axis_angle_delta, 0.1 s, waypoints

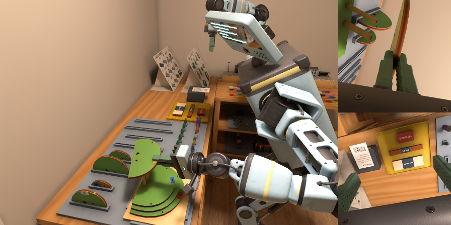R 351 -251 395, 0 0 -100, 0 100 0, 110. L 472 457 157, 96 -19 -21, 24 19 95, 7. Base. Camera 288 1016 635, 21 -86 -46, -97 -23 -2

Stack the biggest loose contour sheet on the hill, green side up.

right position: 0.0 0.0 0.0; rotation: -0.42 -0.84 0.34 0.1
left position: -2.0 2.1 -1.5; rotation: 0.49 -0.69 -0.54 12.8; gripper: 0.0
base: 0.0 0.0 0.0
